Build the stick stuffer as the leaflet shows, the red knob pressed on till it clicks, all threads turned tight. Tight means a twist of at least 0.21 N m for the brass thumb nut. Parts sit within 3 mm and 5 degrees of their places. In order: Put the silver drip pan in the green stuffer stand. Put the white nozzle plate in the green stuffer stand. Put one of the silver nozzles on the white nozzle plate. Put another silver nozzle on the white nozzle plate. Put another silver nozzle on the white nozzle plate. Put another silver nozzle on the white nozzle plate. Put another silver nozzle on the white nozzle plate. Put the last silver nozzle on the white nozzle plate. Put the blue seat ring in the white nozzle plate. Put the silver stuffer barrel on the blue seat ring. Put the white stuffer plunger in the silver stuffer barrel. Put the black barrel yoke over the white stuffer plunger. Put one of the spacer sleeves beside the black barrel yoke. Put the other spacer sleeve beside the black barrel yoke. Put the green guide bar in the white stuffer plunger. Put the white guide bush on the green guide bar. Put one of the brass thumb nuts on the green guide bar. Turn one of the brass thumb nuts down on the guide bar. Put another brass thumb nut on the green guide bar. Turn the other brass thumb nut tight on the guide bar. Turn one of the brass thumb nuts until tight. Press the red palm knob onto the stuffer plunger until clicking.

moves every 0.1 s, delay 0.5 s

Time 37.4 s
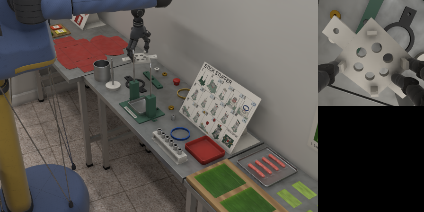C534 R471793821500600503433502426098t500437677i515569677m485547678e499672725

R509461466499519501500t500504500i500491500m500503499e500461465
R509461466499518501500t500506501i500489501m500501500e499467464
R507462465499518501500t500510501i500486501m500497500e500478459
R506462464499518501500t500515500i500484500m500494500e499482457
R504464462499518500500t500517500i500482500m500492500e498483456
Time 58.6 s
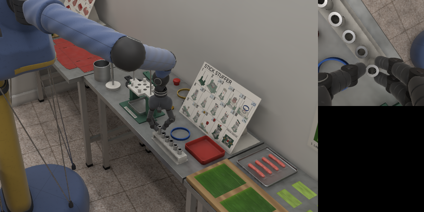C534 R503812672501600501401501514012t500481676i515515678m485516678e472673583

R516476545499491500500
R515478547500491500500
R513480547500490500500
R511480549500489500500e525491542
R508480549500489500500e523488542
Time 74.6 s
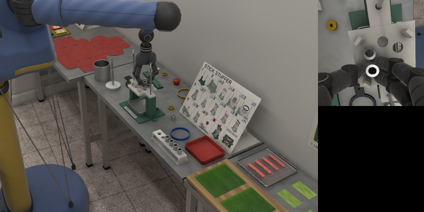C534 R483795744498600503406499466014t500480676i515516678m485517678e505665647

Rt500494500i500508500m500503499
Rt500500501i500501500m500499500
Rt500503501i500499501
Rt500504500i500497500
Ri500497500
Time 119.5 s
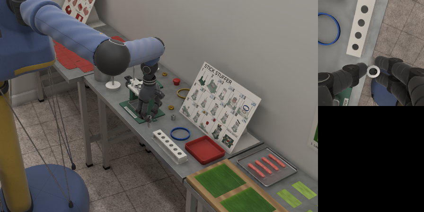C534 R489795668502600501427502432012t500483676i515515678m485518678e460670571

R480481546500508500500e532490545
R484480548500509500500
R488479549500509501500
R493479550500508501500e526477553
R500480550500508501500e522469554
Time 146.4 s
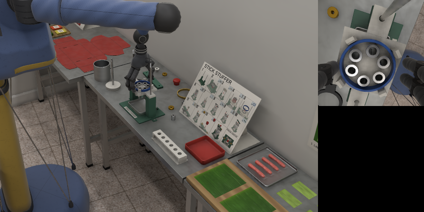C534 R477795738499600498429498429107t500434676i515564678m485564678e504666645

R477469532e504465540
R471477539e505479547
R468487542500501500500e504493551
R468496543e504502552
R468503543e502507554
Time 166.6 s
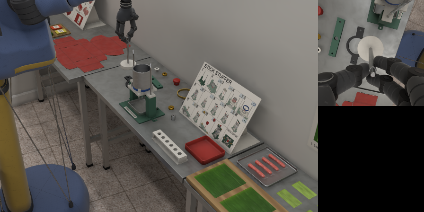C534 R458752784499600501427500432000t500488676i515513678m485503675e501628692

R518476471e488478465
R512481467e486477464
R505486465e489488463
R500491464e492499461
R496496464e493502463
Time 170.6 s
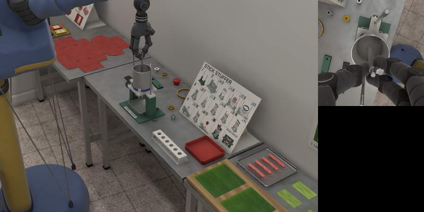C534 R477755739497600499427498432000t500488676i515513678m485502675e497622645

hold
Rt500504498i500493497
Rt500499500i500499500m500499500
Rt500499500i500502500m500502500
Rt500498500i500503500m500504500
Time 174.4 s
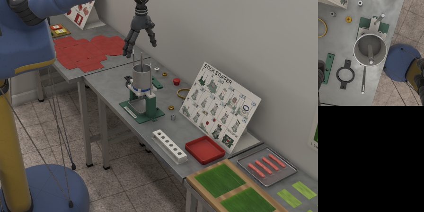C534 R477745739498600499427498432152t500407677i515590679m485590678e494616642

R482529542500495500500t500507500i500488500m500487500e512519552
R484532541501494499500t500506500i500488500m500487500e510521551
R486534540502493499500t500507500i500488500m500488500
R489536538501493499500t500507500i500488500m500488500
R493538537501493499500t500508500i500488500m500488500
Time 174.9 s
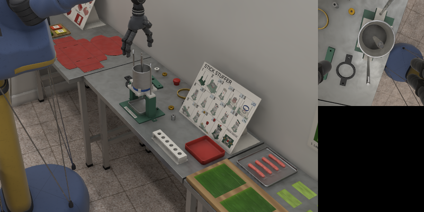C534 R473750750498600499430498429133t500421677i515577678m485576678e498618657

R497540537502493499500t500509499i500488499m500488497e503531540
R500541535502493499500t500510500i500488494m500488492e501532538
R502541535501493499500t500510500i500488488m500487486e500533537
R504541535501493499500t500510500i500487484m500488486e499533534
R506541534502493499500t500510498i500489488m500489490e497533532
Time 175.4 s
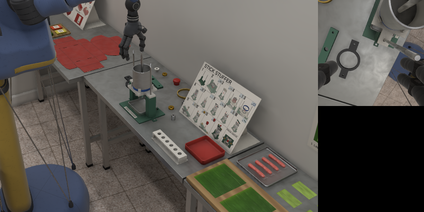C534 R465769772499600499438498421103t500432677i515558678m485557678e502629687

R507541534502493499500t500512491i500490494m500490496e495532532
R507541534501493499500t500512486i500490498m500491498
R507541534501494499500t500512485i500494500m500494500
R506540530502495499500t500511490i500495500
R504538524502496499500t500508495i500498500
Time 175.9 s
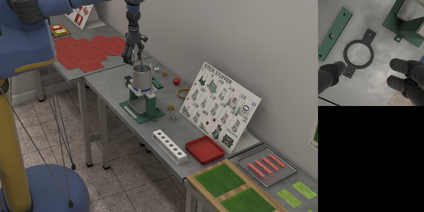C534 R465791792499600499449499414067t500446677i515537666m485536664e502646710

R502530515501497499500t500506499m500499500
R501520507501498499500t500505500e500532498
R500509502t500505501e503525491
hold
R500499500t500502500
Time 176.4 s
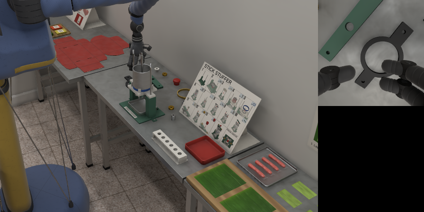C534 R469814810499600500459500409036t500466660i515525660m485524660e498663728

hold
hold
hold
hold
R500499500
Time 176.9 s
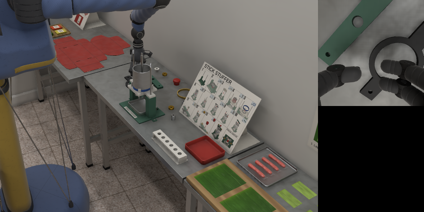C534 R470824814500600501462501407027t500474659i515524660m485524660e497675730

hold
hold
hold
R498505499
R498513498
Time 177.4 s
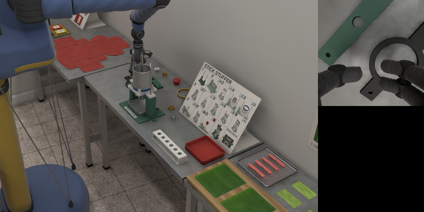C534 R470824814500600501462501407026t500475659i515524660m485524660e497675730

R498519498500501500500
R498521498
R498517499
R499511500500500500500
R499505500
hold
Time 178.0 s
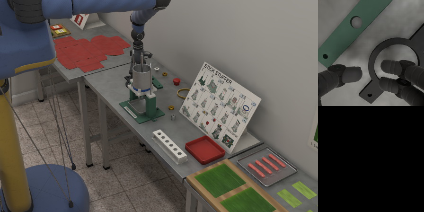C534 R470827814500600501462501407026t500475659i515524660m485524660e497677730

hold
Rt500504500i500495500m500495500
hold
Rt500504500
Rt500503500i500496500m500496500
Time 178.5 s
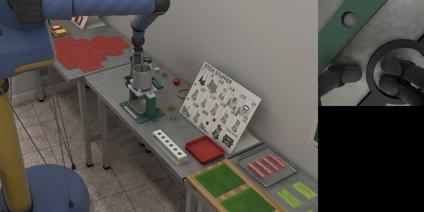C534 R470835813499600501461501408025t500475658i515523660m485523660e496683730

Ri500496501m500496501
Rt500503501i500496501m500496501
Rt500503501i500496501m500496501
Rt500504500i500495500m500495500
Rt500502499i500498499m500498499
R499501501t500508495i500493496m500493496
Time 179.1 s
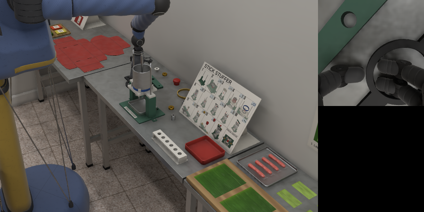C534 R470835813499600501461501408016t500480658i515518660m485518659e496683730

Rt500514491i500488493m500488493
Rt500516490i500486492m500487492
Rt500516491i500485492m500485492
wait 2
R499497501
R499494501
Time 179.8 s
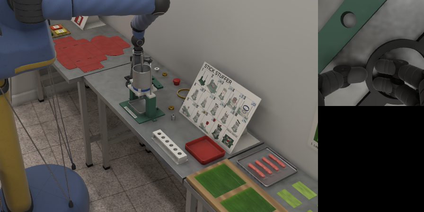C534 R470835813499600501461501408008t500483658i515514660m485514660e496683730

R499491501
R499489500
R499489500
R499488500
R499488500
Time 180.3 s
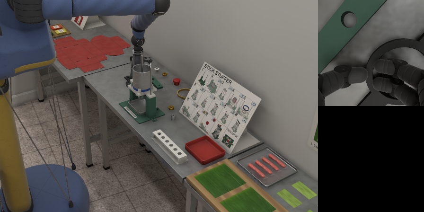C534 R470835813499600501461501408007t500484658i515513660m485513660e496683730

R499487500
R499486500
R499486501
R498491501
Re499497503
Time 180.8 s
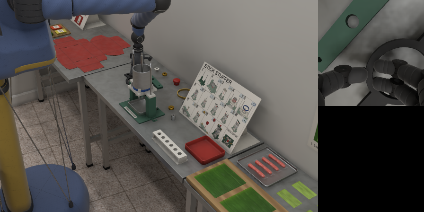C534 R470830813500600501461501408007t500484658i515513660m485513660e497680729

hold
hold
R505491498500504500500
R512485496500508500500
R520485494500511500500
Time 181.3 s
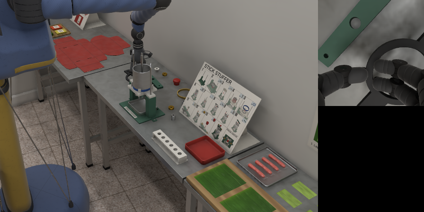C534 R470824813500600501461501408007t500484658i515513660m485513660e498676728

R524490494500514500500
R527498496500517500500
R528504499500518500500
R528507500500518500500
R528507500500518500500
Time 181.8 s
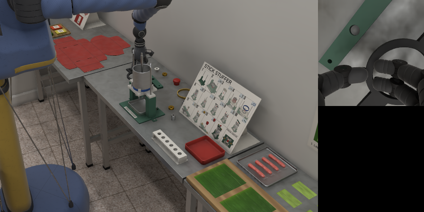C534 R473821812500600502454501411007t500484658i515513660m485513660e499673726

R529509499500518499500
R530509499500518499500e500514497
R528508500500516499500e499513499
R524508500500513499500e498511502
R515509500500508499500
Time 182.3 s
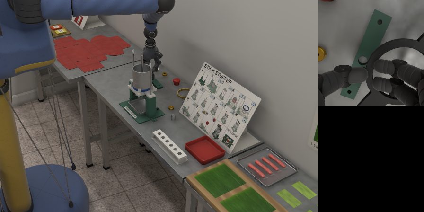C534 R489822811499600502429501430007t500484658i515513660m485513660e501676719

R507510500
R502510500500501500500
R500508500
R499504500
hold
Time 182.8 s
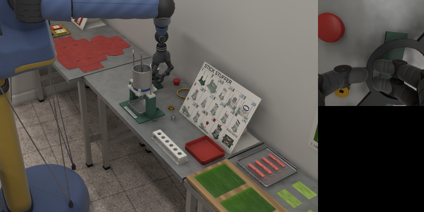C534 R504828810500600502411501454007t500484658i515513660m485513660e501683717

hold
Rt500512493i500489494m500489493
Rt500504498i500496498m500496498
Rt500499500i500501500m500501500
Rt500497500i500503500m500502500
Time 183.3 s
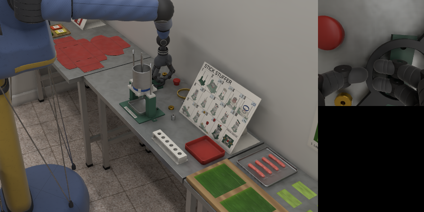C534 R506832810500600502411501455007t500484658i515513660m485513660e500687718

Rt500496500i500504500m500503500
Rt500495500i500504499m500504499
Rt500492501i500508500m500510500
Rt500495501m500508500
Rm500505500
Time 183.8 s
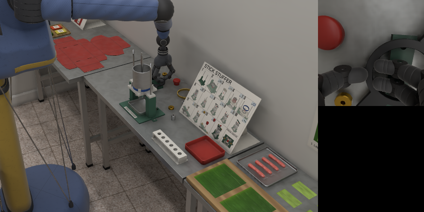C534 R506832810500600502411501455008t500483658i515514660m485514660e500686718

hold
hold
Ri500501500
R498497501
R499490501
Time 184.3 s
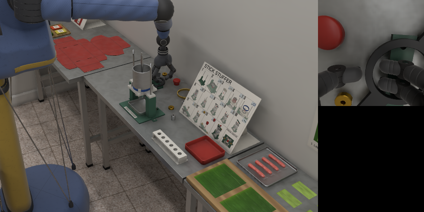C534 R506832810500600502411501455025t500475659i515522660m485523660e500686718

R499482500
R499480500499500501500
R499484500
R499491501
R499496500
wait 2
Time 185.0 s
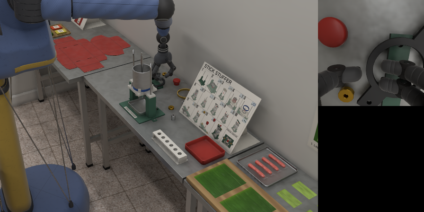C534 R506827810500600502411501455026t500475659i515524660m485524660e501684717

Rt500498503i500502503m500502503
Rt500485513i500516513m500516513
Rt500461520i500541520m500541520
Rt500446515i500551515m500551515
Rt500455505i500544505m500544505
hold
Rt500486497i500515498m500515498
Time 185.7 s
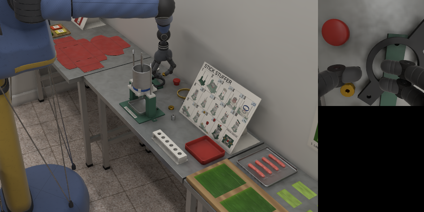C534 R506824810499600501411500455027t500474660i515524661m485524660e501682717

Ri500508498
hold
hold
R495490499t500509500i500492500m500492500
R490483496t500512500i500488500m500488500
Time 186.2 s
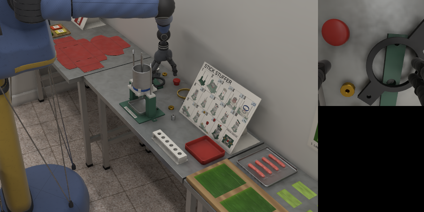C534 R506825810499600501411500455145t500415679i515582680m485583680e501682717

R482481491500499500500t500511499i500488500m500490499
R475486487t500504500i500499500m500501500
R478494489500499501500t500510503i500493502m500493502
R486502494t500501500i500498500m500496500e500500500
R494503498t500500499m500498499e500501502
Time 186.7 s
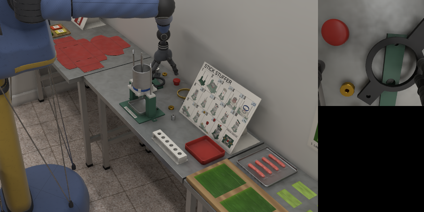C534 R505823810499600501411500455152t500410677i515588678m485588679e502681716

Rt500498498m500500499
R498499499t500509501i500493501m500494501
R499497500t500501500i500500499m500499500
Rt500508501i500493501m500494501
Rt500495499i500504499m500502499
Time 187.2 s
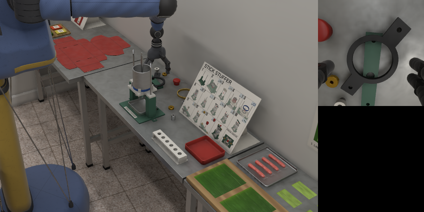C534 R496819805499600501411500454128t500425679i515575679m485576680e503677711

R499500500t500496499
R499506500500500499500
R499512500
R498517501500499499500
R499519501m500501500
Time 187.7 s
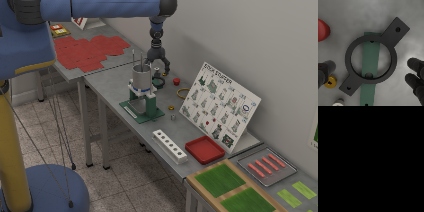C534 R495819805499600501411499454123t500427678i515572679m485573679e504677711

R499516500
R499510500
R498504501
hold
hold
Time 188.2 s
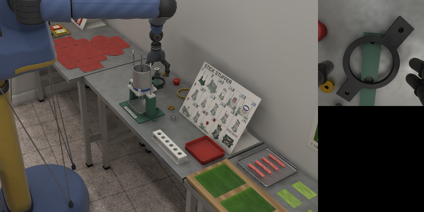C534 R495824805499600501412500453129t500423677i515575678m485575678e503681712

hold
Rt500505500i500495500m500496500
hold
Ri500495500m500496500
Rt500502500i500495500m500496500
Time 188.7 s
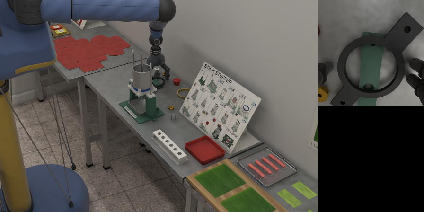C534 R495829805500600501412500453130t500423677i515575678m485576678e502684713

Rt500502500i500495500m500496500
Rt500502500i500495500m500495500
Rt500503500i500495500m500495500
Rt500503500i500495500m500495500
Rt500503500i500499500m500495500
Rt500504500m500495500
Rt500501500m500499500
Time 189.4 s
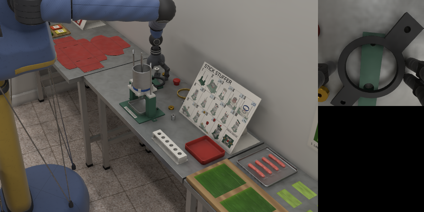C534 R495829805500600501412500453117t500429677i515568678m485570678e502684713

Rt500504501i500495501m500496501
Rt500510501i500490501m500492501
Rt500515501i500487501m500488501
Rm500489500
Rt500515500i500487500m500488500
hold
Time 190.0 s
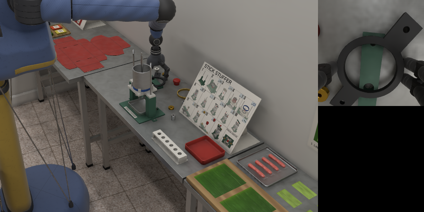C534 R495829805500600501412500453108t500433677i515563678m485563678e502684713

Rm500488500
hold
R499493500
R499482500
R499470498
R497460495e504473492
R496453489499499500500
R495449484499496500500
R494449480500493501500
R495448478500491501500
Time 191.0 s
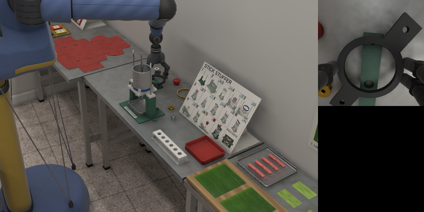C534 R495825805500600502412501453105t500434677i515562678m485562678e503682712

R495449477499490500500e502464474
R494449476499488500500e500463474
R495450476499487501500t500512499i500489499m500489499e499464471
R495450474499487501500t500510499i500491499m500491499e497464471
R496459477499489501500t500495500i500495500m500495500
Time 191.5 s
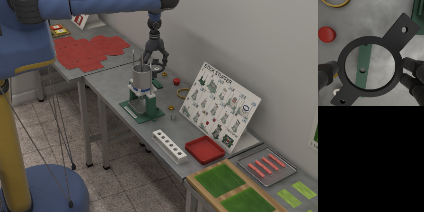C534 R493799797500600502416501446105t500434677i515561678m485562678e506665701

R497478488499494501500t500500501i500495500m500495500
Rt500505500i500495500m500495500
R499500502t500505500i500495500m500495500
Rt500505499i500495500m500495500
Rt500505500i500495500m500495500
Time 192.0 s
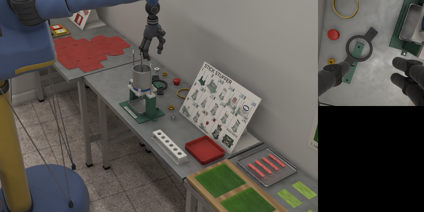C534 R491773783501600502430502429069t500454676i515545678m485545678e506644685

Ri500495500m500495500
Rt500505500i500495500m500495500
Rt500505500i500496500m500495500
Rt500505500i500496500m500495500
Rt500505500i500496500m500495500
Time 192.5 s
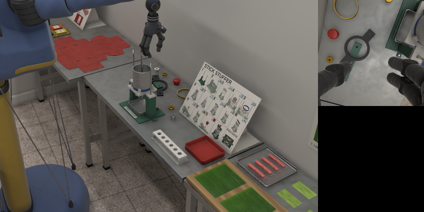C534 R491770782500600502432501427060t500456676i515538678m485539678e505641682

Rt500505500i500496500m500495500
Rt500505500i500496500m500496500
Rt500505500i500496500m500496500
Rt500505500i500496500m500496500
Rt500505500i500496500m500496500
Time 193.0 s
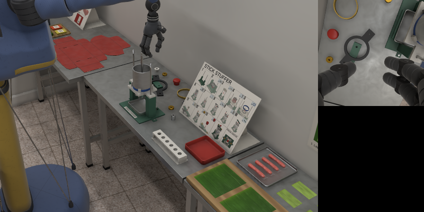C534 R491770781500600501432501427045t500464677i515532678m485532678e505641682

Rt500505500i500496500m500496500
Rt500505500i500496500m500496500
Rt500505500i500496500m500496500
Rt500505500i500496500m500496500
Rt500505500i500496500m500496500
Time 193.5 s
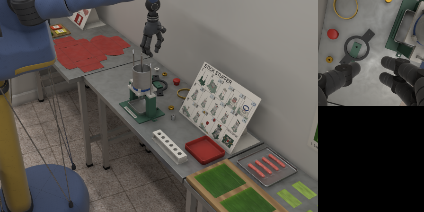C534 R491770781500600501432501427031t500471677i515526678m485525678e505641682

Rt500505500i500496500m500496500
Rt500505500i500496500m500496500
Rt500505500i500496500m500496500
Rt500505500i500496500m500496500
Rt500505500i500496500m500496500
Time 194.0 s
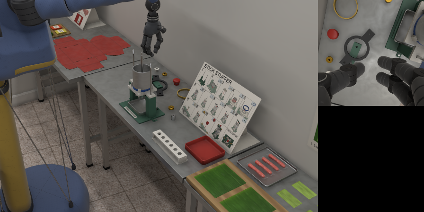C534 R491770781500600501432501427018t500479676i515520678m485520678e505641682

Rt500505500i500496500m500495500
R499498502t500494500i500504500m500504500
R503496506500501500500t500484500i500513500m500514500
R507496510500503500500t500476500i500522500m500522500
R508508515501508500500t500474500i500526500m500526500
